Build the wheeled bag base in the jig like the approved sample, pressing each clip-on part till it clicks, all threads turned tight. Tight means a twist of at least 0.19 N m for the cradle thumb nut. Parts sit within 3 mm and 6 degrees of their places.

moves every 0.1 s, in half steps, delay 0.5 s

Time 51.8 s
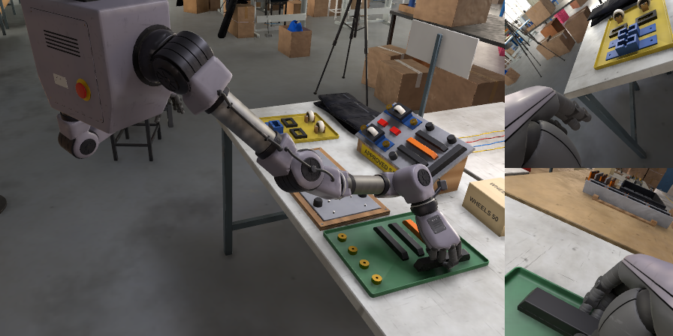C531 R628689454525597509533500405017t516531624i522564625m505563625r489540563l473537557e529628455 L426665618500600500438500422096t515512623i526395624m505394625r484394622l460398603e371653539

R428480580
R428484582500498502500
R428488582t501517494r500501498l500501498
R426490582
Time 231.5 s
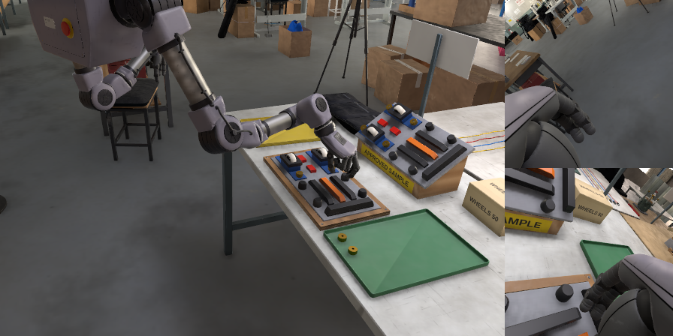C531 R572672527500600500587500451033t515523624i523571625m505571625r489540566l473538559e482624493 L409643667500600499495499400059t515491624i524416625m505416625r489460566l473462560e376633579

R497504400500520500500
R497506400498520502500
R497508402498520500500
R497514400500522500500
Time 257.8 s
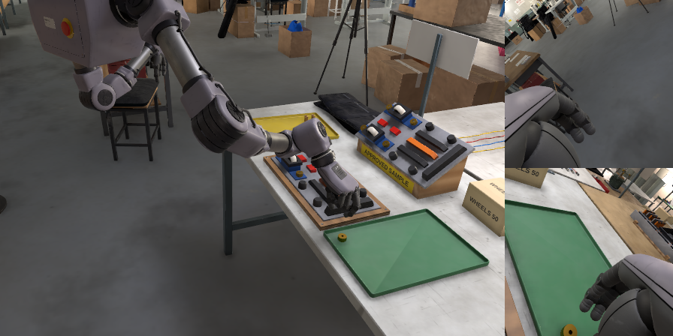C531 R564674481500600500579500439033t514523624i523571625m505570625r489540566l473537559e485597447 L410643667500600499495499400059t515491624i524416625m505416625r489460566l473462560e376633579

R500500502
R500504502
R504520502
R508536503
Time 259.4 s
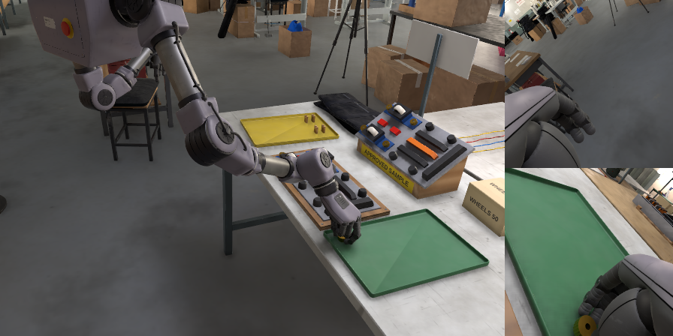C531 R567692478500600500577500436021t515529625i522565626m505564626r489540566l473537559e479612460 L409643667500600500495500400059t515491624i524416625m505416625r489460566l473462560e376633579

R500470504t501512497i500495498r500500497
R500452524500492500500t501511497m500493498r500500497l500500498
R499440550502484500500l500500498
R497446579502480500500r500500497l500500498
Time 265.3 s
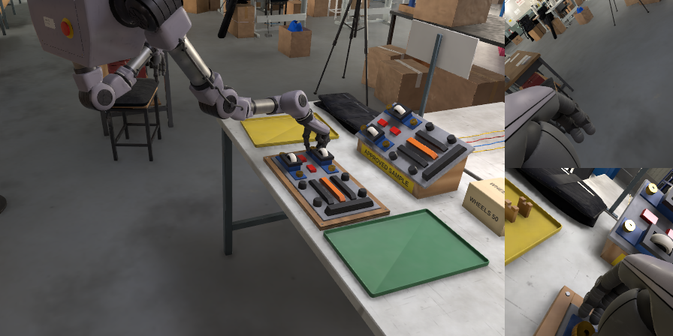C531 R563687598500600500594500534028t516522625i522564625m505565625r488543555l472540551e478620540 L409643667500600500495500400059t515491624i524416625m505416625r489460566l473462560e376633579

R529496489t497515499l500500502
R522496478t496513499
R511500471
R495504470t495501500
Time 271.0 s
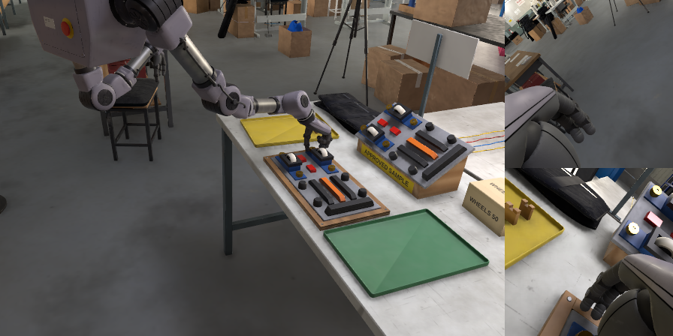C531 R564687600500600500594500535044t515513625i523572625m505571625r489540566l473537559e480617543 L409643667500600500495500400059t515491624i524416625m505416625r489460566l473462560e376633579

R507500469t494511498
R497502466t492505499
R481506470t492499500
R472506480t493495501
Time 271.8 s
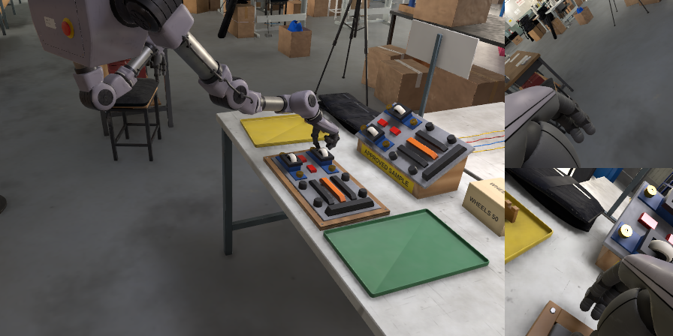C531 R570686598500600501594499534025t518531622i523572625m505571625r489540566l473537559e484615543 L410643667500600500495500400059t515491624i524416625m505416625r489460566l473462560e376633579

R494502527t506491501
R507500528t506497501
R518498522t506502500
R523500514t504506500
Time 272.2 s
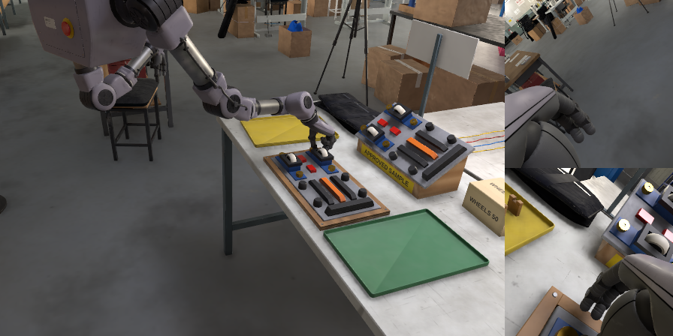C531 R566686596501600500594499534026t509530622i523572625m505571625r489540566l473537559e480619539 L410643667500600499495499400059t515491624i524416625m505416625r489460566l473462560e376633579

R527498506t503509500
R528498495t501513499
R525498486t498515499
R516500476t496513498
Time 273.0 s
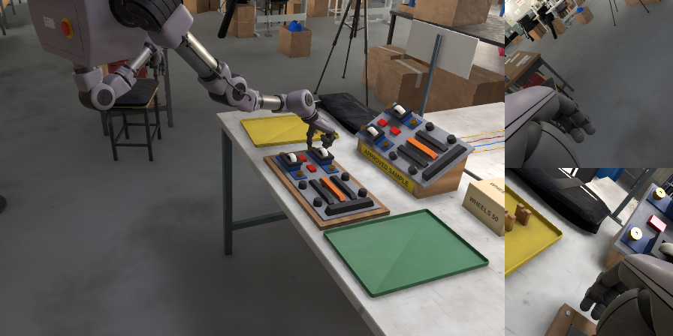C531 R568687603500600501594500534043t520513625i523572625m505571625r489540566l473537559e485612547 L409643668500600500495500400059t515491624i524416625m505416625r489460566l473462560e376633579

R471506489t496490502
R470506499t498486503
R473508511t500484503
R479508516t503485502
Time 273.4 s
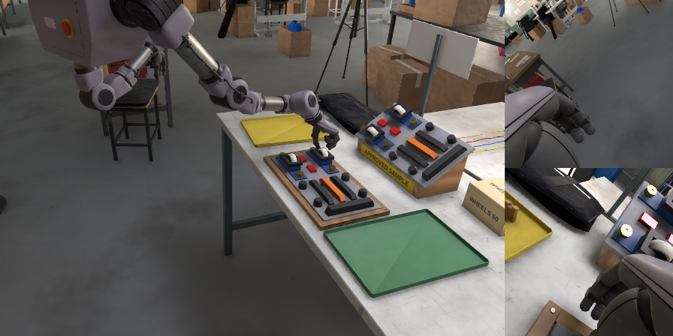C531 R570686599500600501594499534025t518532623i523572625m505571625r489540566l473537559e484615543 L410643668500600500495500400059t515491624i524416625m505416625r489460566l473462560e376633579

Rt506490501
Rt506496501
Rt505499500
Rt501505500
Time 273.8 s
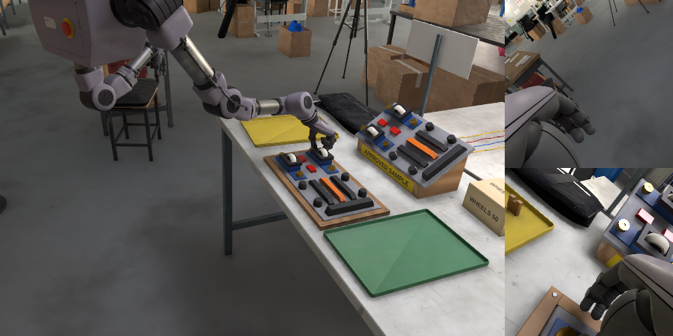C531 R566686596501600500594499534025t510531622i523572625m505571625r489540566l473537559e480619539 L410643667500600499495499400059t515491624i524416625m505416625r489460566l473462560e376633579

Rt500507499
R500500500
R503500510t499505500
R508498519t499505500
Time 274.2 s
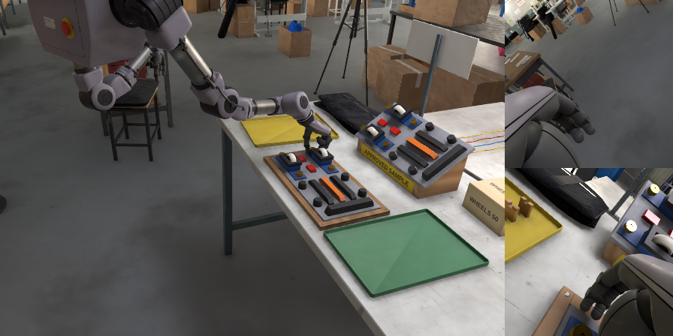C531 R563687598500600501594500535041t514515625i523572625m505571625r489540566l473537559e479619540 L409643668500600500495500400059t515491624i524416625m505416625r489460566l473462560e376633579

R516498523t500506500
R522498520t502508499
R527496514t502512499
R530496503t501515498
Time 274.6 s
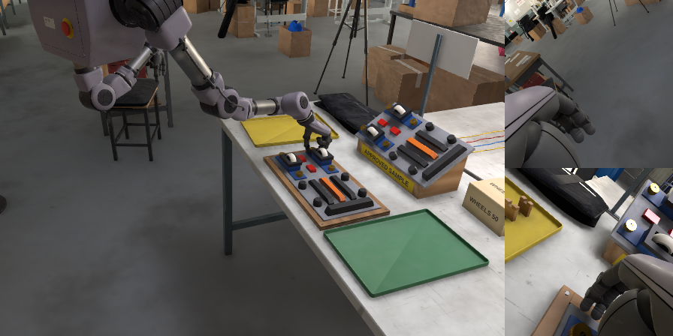C531 R563687598500600500594500535038t515518625i523572625m505571625r489540566l473537559e479619540 L409643667500600500495500400059t515491624i524416625m505416625r489460566l473462560e376633579

R529496489t499516498
R522498478t497511498
R510502473t495506498
R494504474t496501499
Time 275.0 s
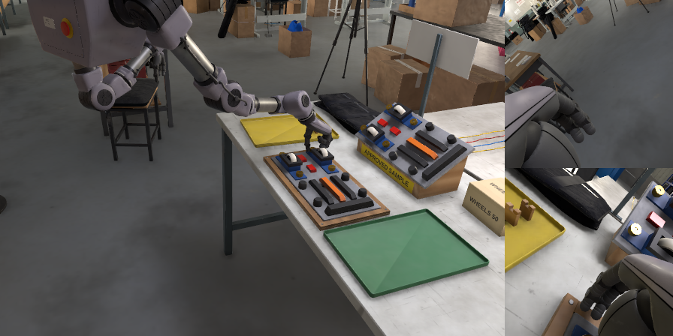C531 R565688602499600500594501535043t515513625i523572625m505571625r489540566l473537559e482615545 L409643667500600500495500400059t515491624i524416625m505416625r489460566l473462560e376633579

R484502479t498497500
R478502480t498493502
R475502488t499490502
R472506497t500487503
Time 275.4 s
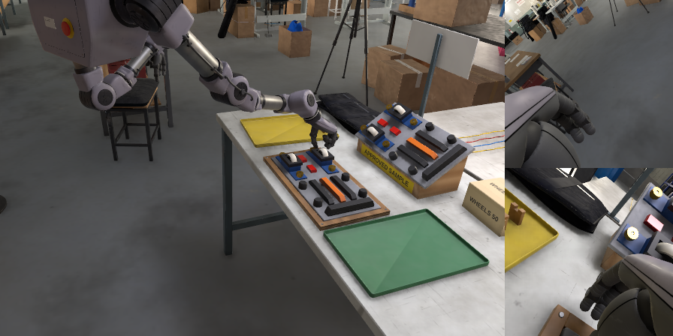C531 R570687601500600501594500534027t517529623i523572625m505571625r489540566l473537559e486612546 L409643668500600500495500400059t515491624i524416625m505416625r489460566l473462560e376633579

R473506509t501485503
R478504520t503486503
R492500527t505491501
R507498528t504496500
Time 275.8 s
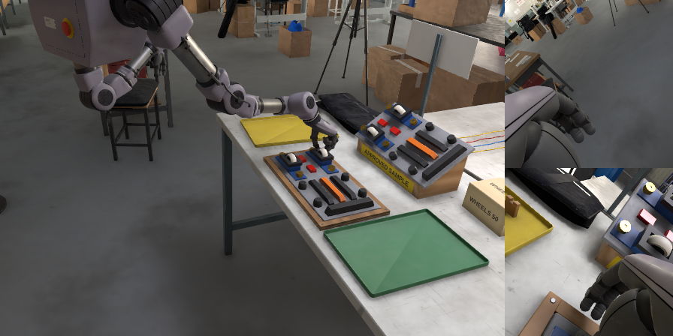C531 R568687596500600501594500534022t514534621i523572625m505571625r489540566l473537559e482617540 L410643667500600500495500400059t515491624i524416625m505416625r489460566l473462560e376633579

R516498521t503500500
R522498518t502503500
R525498512t501506500
R526498502t500510499
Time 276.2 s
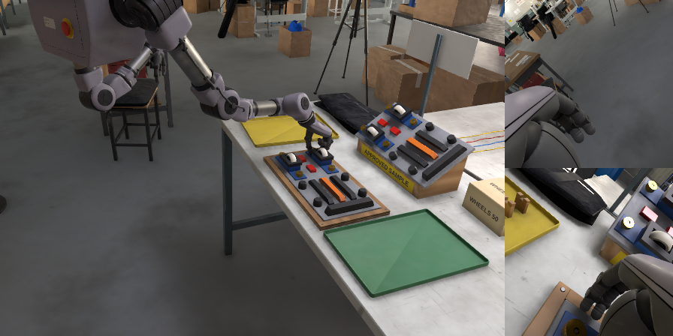C531 R563688597500600500594500535037t512520625i523572625m505571625r489540566l473537559e479620539 L409644667500600500495499400059t515491624i524416625m505416625r489460566l473462560e376633579

R525498490t498513499
R520498480t496514499
R512500473t494512499
R503500466
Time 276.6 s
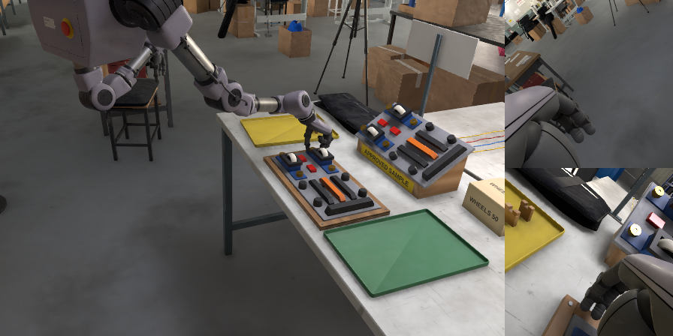C531 R565688602500600500594500535045t517512625i523572625m505571625r489540566l473537559e482615545 L409643667500600500495500400059t515491624i524416625m505416625r489460566l473462560e376633579

R491502465t491502499
R478506474t492496500
R469506487t494492501
R469506495t496488502
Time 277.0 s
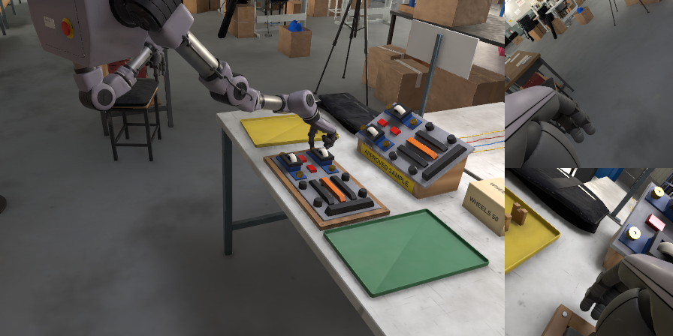C531 R569687602500600501594500534037t522519625i523572625m505571625r489540566l473537559e485612547 L409643668500600500495500400059t515491624i524416625m505416625r489460566l473462560e376633579

R472506505t499486503
R475508512t502483503
R471508509500494502500t503481503
R464508503500486502500t505480503
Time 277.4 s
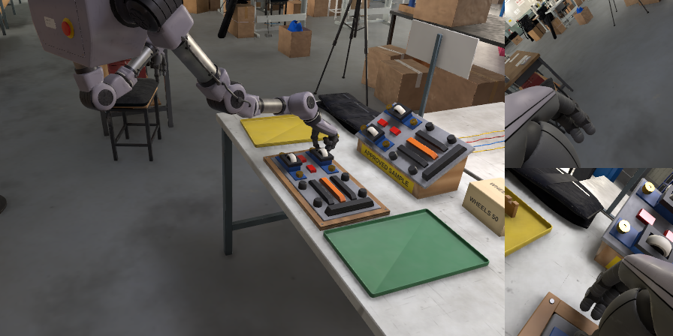C531 R568687597500600501594499534022t514535622i523572625m505571625r489540566l473537559e482617541 L410643667500600500495500400059t515491624i524416625m505416625r489460566l473462560e376633579

R466510501500476502500t507481503m500500501
R488504499500466500500t506496501
R504496496500454500500t503506500
R500498498500444500500t501509500
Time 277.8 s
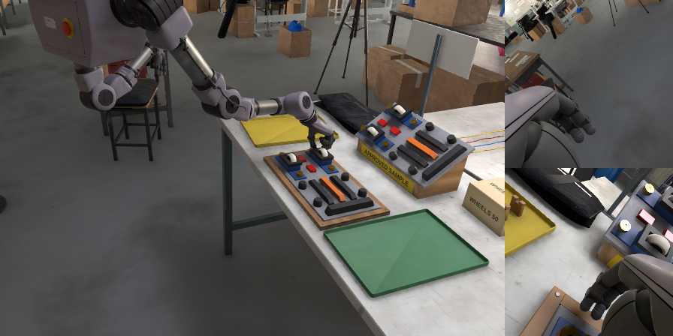C531 R565686596501600500594499535023t508533622i523572625m505571625r489540566l473537559e479619539 L410643667500600499495499400059t515491624i524416625m505416625r489460566l473462560e376633579

R498500500500438500500t500507499
R500500500500444500500
R502498500502464500500
hold
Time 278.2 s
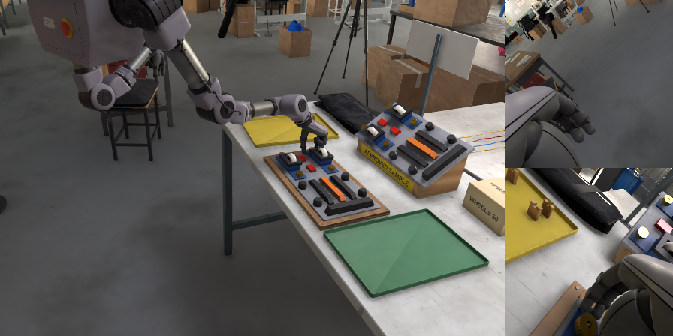C531 R560687597500600500586500550044t514513625i523572625m505571625r489540566l473537559e477622536 L409643668500600500495500400059t515491624i524416625m505416625r489460566l473462560e376633579

R498500500500498502500
hold
hold
R502498500t500501500m500497499
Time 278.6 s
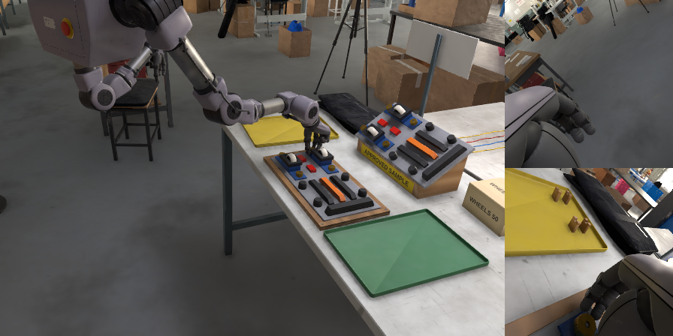C531 R560687597501600500558500581035t515522624i523572625m505571626r489540566l473537559e482621532 L409643667500600500495500400059t515491624i524416625m505416625r489460566l473462560e376633579

R502496498t500504500i500497500m500494499
hold
R500502500t500504500i500497500m500496500
Rt500504500i500497500m500496500
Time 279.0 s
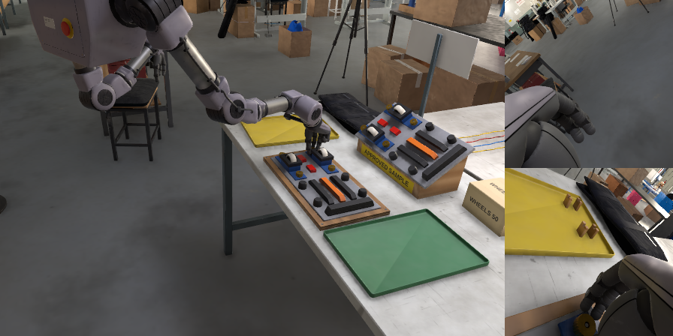C531 R560687597500600500553500585034t515522624i523572625m505571626r489540566l473537559e484620531 L409643667500600500495500400059t515491624i524416625m505416625r489460566l473462560e376633579

Rt500504500i500497500m500496500
Rt500504500i500497500m500496500
Rt500504500i500497500m500501500
Rt500501500i500497500
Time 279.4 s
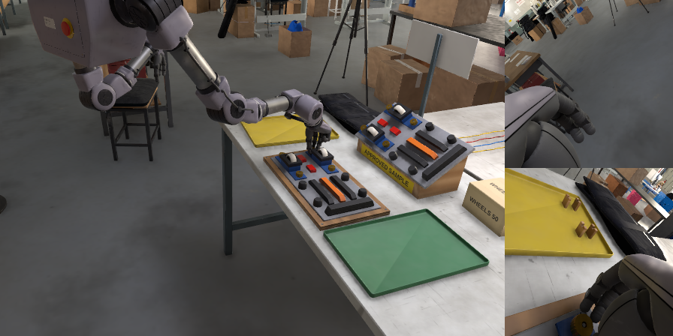C531 R561687596500600500553500585028t515525624i523570625m505566625r489540566l473537559e484620531 L409643667500600500495500400059t515491624i524416625m505416625r489460566l473462560e376633579

R500502498500504500500i500501501m500499500
R500500498500522500500t501515495i500494498m500490497r500500499l500500499
R498500500500542500500t503528489i499487496m500485494r500500497l500500497
R498500502500552500500t502524491i499487496m500488495
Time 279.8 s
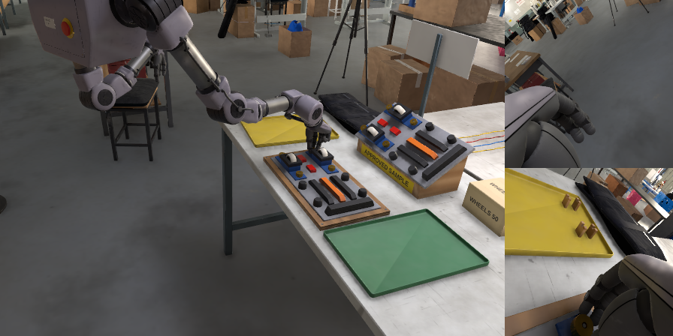C531 R561687597500600500553500585021t515529624i522566625m505563625r489540566l473537559e484620531 L409643667500600500495500400059t515491624i524416625m505416625r489460566l473462560e376633579

R500500502500554500500t504526489i499486495m500487493r500500497
R500500502500554500500t507530487i499484494m500485492r500500497l500500498
R500500500498556500500t509534484i499483494m500483491l500500498
R500500500498554500500t510537481i499482493m500481490r500500497l500500498
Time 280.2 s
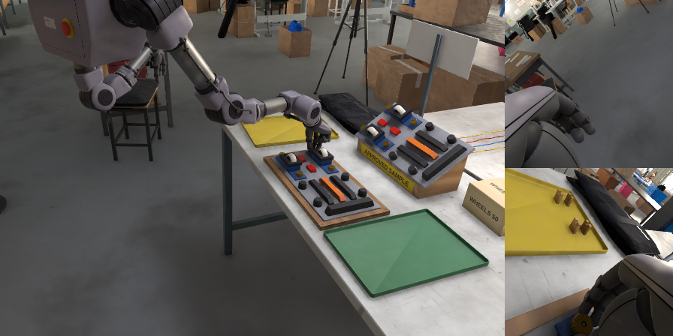C531 R561687596500600500562500578017t515532624i522566625m505562625r489540565l473537559e483621531 L409643667500600500495500400059t515491624i524416625m505416625r489460566l473462560e376633579

R500500500500554500500r500501497l500501498
R500500500500556500500l500501498
R500498502500552500500t511536481m500482491r500501498l500501498
R500498504500536500500
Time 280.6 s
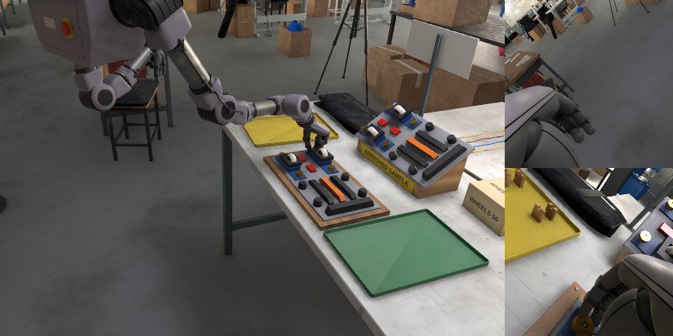C531 R560687597500600501588500547016t512532623i522564625m505562625r489540561l473538556e477622535 L409643667500600500495500400059t515491624i524416625m505416625r489460566l473462560e376633579

R500498502500518500500t513535482i498480493r500501498l500501498
R500498502500508500500
hold
Rt515535481r500501499l500501500
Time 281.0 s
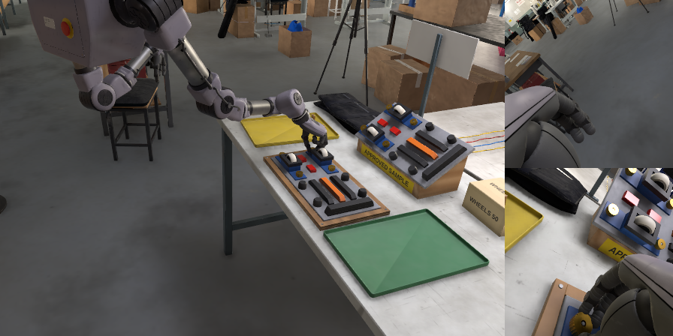C531 R560687596500600500600500509013t510534623i522565625m505560624r488541558l473538553e476620541 L409643667500600500495500400059t515491624i524416625m505416625r489460566l473462560e376633579

R500500500500500500500
hold
Rt515535482i498479492m500486493
hold
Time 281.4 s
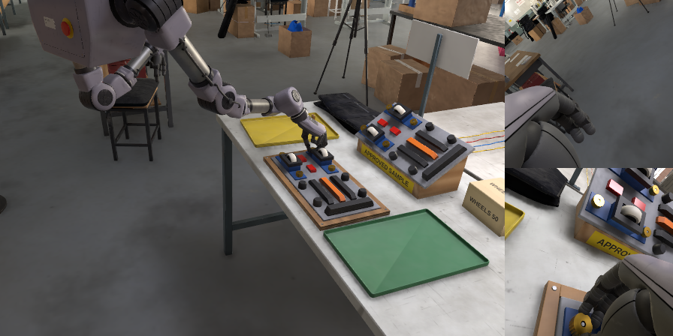C531 R561687596501600500600499497013t510534623i522564625m505560624r488542556l472539551e476618545 L409643667500600500495500400059t515491624i524416625m505416625r489460566l473462560e376633579

hold
R500498504t509523491i499487496m500493497
R500496504t501504499i500498500m500499500
Rt500499500i500501500m500501500
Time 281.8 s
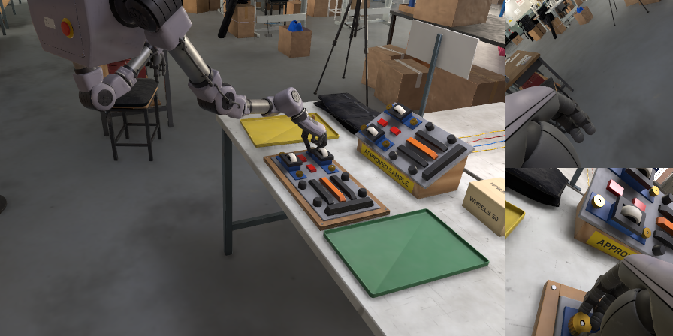C531 R561687596501600499600499498012t512534623i522565625m505557623r488543556l472540551e476618545 L409643667500600500495500400059t515491624i524416625m505416625r489460566l473462560e376633579

R500496504502500500500m500501500
R500498504502486500500t501499500i500500499m500501500
R500498502502470500500i500501500m500501500
R500498502500462500500t501497500i500503500m500504500
R500498504500460500500t502490500i501508500m500512500r500498504l500499503
R500498504502460500500t502491501i501509500m500515500r500497506l500499504
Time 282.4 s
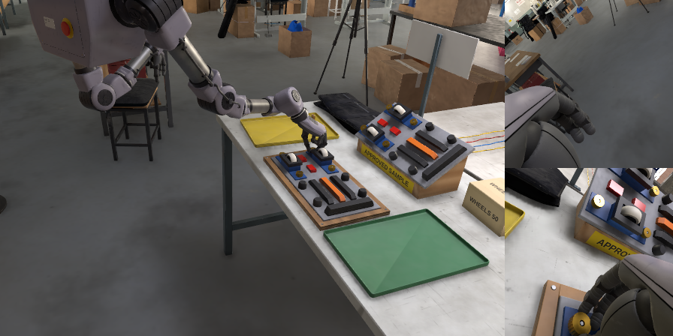C531 R561687596501600499600499498015t511533623i522567626m505558624r488543556l472540551e476618545 L409643667500600500495500400059t515491624i524416625m505416625r489460566l473462560e376633579

R500502498502460500500t502493501i500505500m500513500r500497507l500499504
R500502496500462500500i500499500m500504501r500499506l500499504
R500500498500462500500t501499500m500499501r500500505l500499504
R500500500500460500500t501500500i500497500l500499504
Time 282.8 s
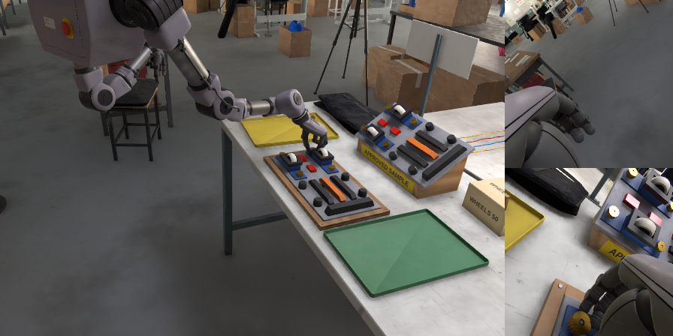C531 R561687596501600500598499519020t512531623i522569625m505561624r488543556l472540551e475621541 L409644667500600499495499400059t515491624i524416625m505416625r489460566l473462560e376633579

R500500500500460500500i500497500
R502500500500462500500i500498500
R502498500502462500500
R500498500502460500500
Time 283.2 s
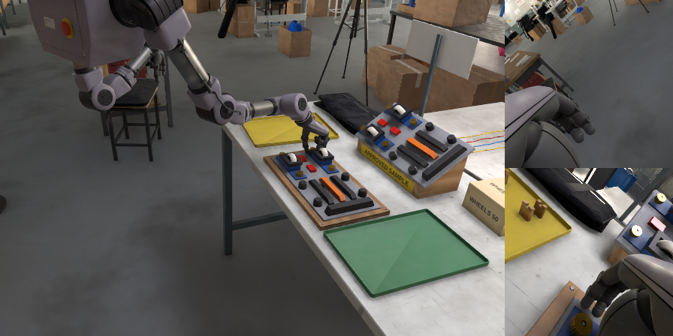C531 R561687596501600501588499547037t514522624i523575625m505574625r489540564l473539556e476622536 L409643667500600500495499400059t515491624i524416625m505416625r489460566l473462560e376633579

R500500500500464500500
R500502500498478500500
R500502500498492502500
R498502500
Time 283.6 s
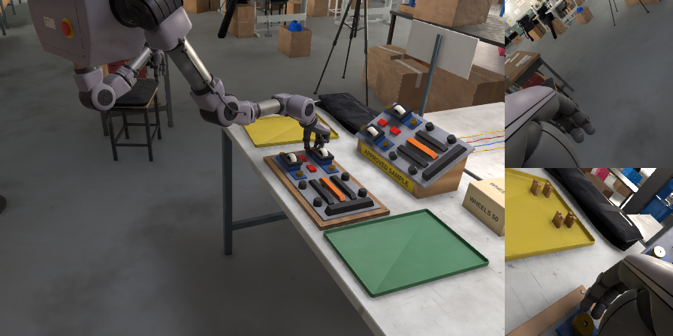C531 R560687597501600501571499571035t515522624i523572625m505572625r489540566l473538560e479622533 L409643667500600500495500400059t515491624i524416625m505416625r489460566l473462560e376633579

hold
hold
R500500500t500503500i500497500m500497500
Rt500504500i500495500m500495500
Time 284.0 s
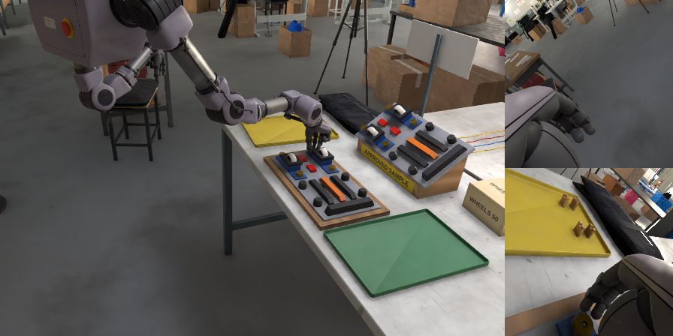C531 R561687596501600501554499584035t515522624i523572625m505572625r489540566l473538560e483621531 L409643667500600500495500400059t515491624i524416625m505416625r489460566l473462560e376633579

hold
R502502500t500504500i500495500m500495500
Rt500503500i500495500m500495500
Rt500503500i500501500m500495500
Rt500503500i500501500m500495500
Rt500504500m500501500
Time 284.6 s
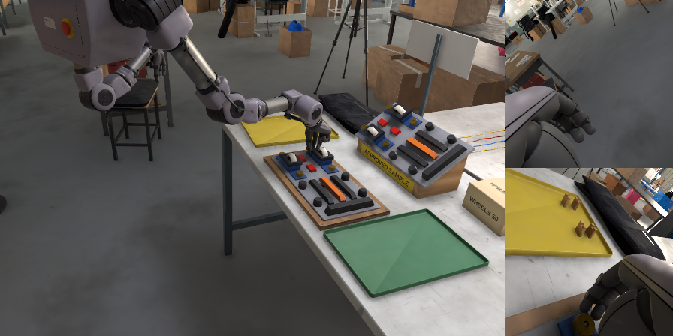C531 R560687596500600500554500584030t515524624i522569625m505569625r489540566l473538560e484620531 L409643667500600500495500400059t515491624i524416625m505416625r489460566l473462560e376633579

Rm500501500
R498502498500504502500t500504500
R498500500500524502500t501510497i499493498m500491497r500500499l500500499
R498500500500546500500t503523492i499485496m500484494r500500497l500500497
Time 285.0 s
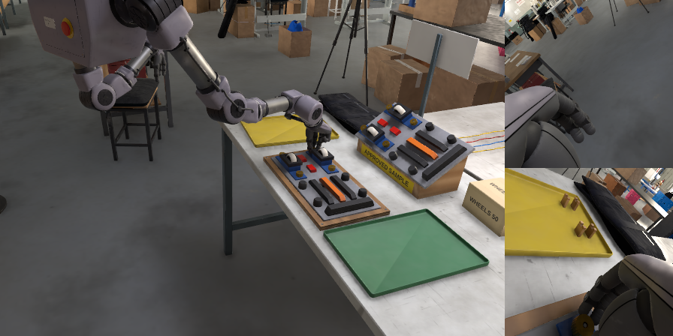C531 R561687597500600501554499584022t515528624i522566626m505564625r489540566l473538560e484620531 L409643668500600500495500400059t515491624i524416625m505416625r489460566l473462560e376633579

R498500502500556500500t504533484i498479493m500479490
R498500502500560500500t506536481i498479492m500479489r500500497
R500500502500560500500t508537481m500480490r500500497l500500498
R500500500498560500500l500500498
R500500500498560500500t513535482r500500497l500500498
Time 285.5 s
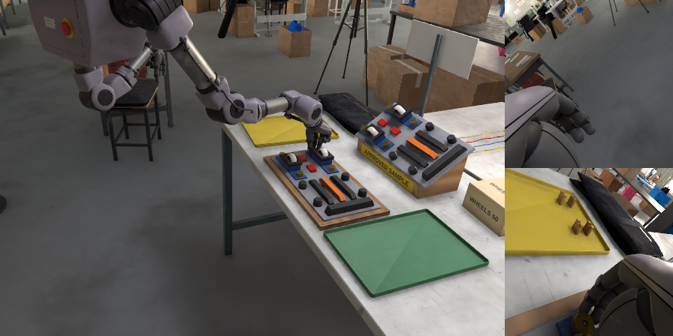C531 R561687596499600501560500580019t515532624i522567626m505564626r489540566l473538560e483621531 L410643667500600500495500400059t515491624i524416625m505416625r489460566l473462560e376633579

R500500500500558500500r500501497l500500498
R500500500500540500500t515536481l500501498
R500498500500522500500
R501496506500508500500t514534481i498479492m500486492r500501498l500501498
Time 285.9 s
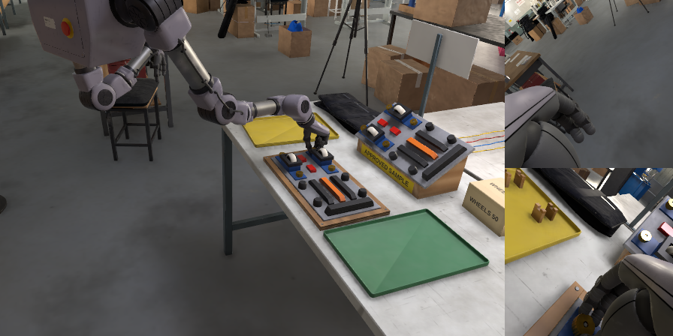C531 R560687597499600501588500547014t509534623i522564625m505562625r489540562l473538556e477622536 L409643667500600500495500400059t515491624i524416625m505416625r489460566l473462560e376633579

hold
Rt513533482i498476490m500496498l500501498
Rr500501499
Rt510525488i498481493m500498499
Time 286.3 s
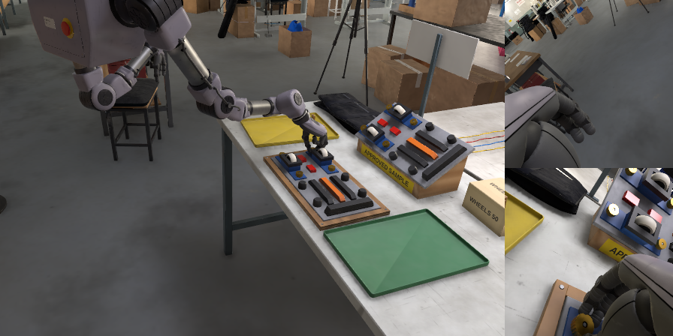C531 R561688596499600501599500511011t509535623i522564625m505558624r488541558l473538554e476620542 L409643667500600500495500400059t515491624i524416625m505416625r489460566l473462560e376633579

R501496510t503509497i499494498m500499499l500500501
R501494510t500500499i500501500m500500499r500499501l500499501
Rt500500499m500500499
R501494510502494500500t500500499i500501500m500500499
R501494510502466500500t501500500m500501500
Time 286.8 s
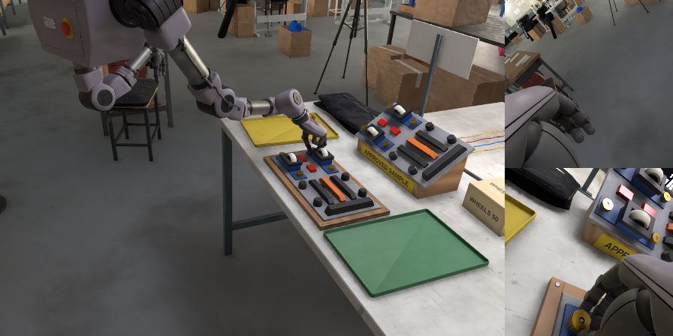C531 R560687595500600500600500508007t512536622i522566625m505551621r488542556l472540551e476619542 L409644667500600499495499400059t515491624i524416625m505416625r489460566l473462560e376633579

R501494510502434500500t501498500i500502500m500503500
R501494510502418500500t501491501i501506500m500512502r500500502l500500502
R501494510504414500500t502489502i501509500m500520503r500499505l500499505
R501494512504416500500t502491502i501508500m500524505r500499506
R499496510504422500500t502495501i500503500m500521503r500499506l500499505
